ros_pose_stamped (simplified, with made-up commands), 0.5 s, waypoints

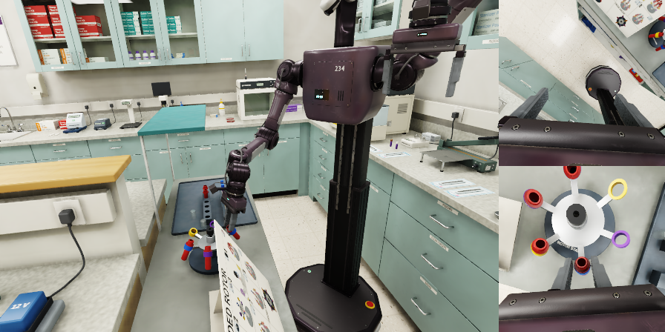R 552 -156 116, 25 -8 -96, -28 -96 1, 30. L 421 354 608, 0 0 -100, 0 -100 0, 110. Base. Camera 1098 518 684, -66 -66 -36, -70 72 -5
right_pose: {position: {x: 0.5520, y: -0.1558, z: 0.1160}, orientation: {x: 0.981, y: -0.140, z: 0.131, w: 0.023}}
right_gripper: {position: 0.0295}
left_pose: {position: {x: 0.4213, y: 0.3544, z: 0.6080}, orientation: {x: 1.000, y: 0.000, z: -0.001, w: 0.001}}
left_gripper: {position: 0.1100}
base: {forward: 0.0000, left: 0.0000, turn_left: 0.000}

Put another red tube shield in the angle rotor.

right_pose: {position: {x: 0.5316, y: -0.2347, z: 0.1441}, orientation: {x: 0.982, y: -0.120, z: 0.146, w: 0.020}}
left_pose: {position: {x: 0.4212, y: 0.3545, z: 0.6079}, orientation: {x: 1.000, y: 0.000, z: 0.000, w: 0.000}}
